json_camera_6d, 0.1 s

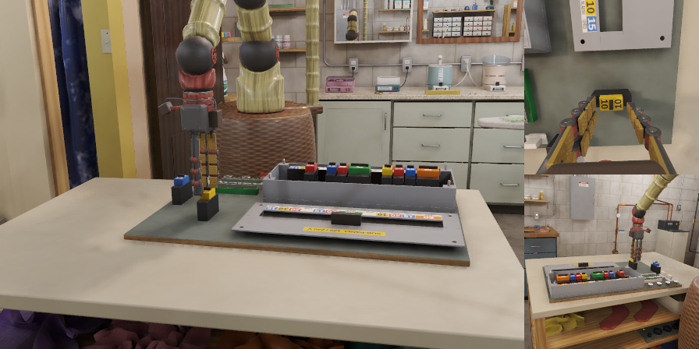R -131 18 1222, 3 97 25, -26 25 -93, 52. Camera 410, -3 -97 -25
{"arm": {"position": [-0.131, 0.018, 1.222], "rotation": [0.965, 0.039, -0.258, -0.259, 0.252, -0.932], "gripper": 0.052}}

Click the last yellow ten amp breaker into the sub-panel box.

{"arm": {"position": [-0.131, 0.030, 1.224], "rotation": [0.965, 0.042, -0.257, -0.259, 0.246, -0.934], "gripper": 0.030}}
